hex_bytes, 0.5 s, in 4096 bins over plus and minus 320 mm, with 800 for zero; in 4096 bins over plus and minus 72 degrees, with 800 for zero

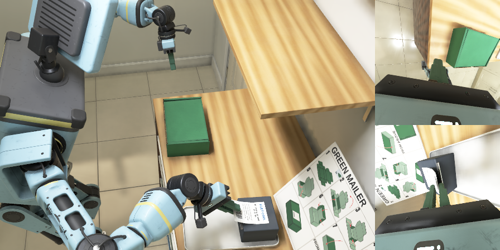R 156 1078 649, 76 65 6, -65 76 -5, 10. L -47 1045 1292, 17 92 -35, 4 -37 -93, 0. Base. Camera 1188, 1 73 68, 100 -1 0

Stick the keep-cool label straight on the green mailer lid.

7FF8177FB8047FA805FFF800800800800800800FFE800800800
